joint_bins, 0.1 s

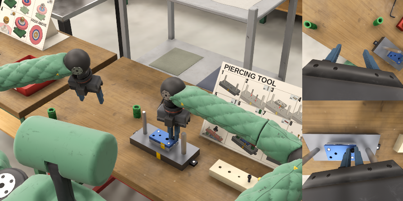R joints 90 23 -84 108 -89 96 79, 675 74 72, 0 0 -100, 10 -100 0, 12. L joints 105 75 -86 131 -92 96 70, 603 383 182, 29 8 -95, 26 -97 0, 68. Torso joints 541. Camera -406 -551 1149, 67 45 -59, 52 -85 -4

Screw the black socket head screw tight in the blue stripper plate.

128 128 128 128 128 128 170 0 128 128 128 128 128 128 128 157 127
